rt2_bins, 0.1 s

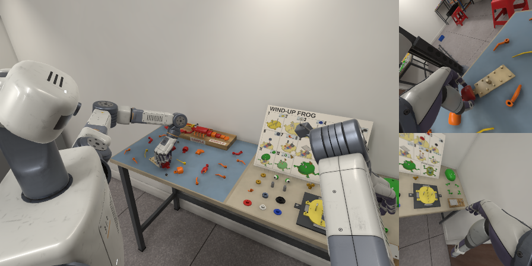R 633 -129 289, 0 0 -100, 100 0 0, 96, tips 15 -12 123, 21 106 124, 4 106 125, -13 107 122, -28 104 102. L 308 546 29, 4 -3 -100, 90 44 2, 23, tips 15 -20 125, 15 -72 126, 6 -45 64, -10 -42 57, -22 -41 52. Base. Camera 228 -386 685, 24 85 -48, 96 -29 -3

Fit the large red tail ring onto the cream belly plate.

0 128 128 128 128 128 128 0 128 128 128 128 128 128 128 128 128 128 128 128 128 128 128 128 128 128 128 128 128 234 128 128 128 128 128 128 128 128 128 128 128 128 128 128 128 128 128 128
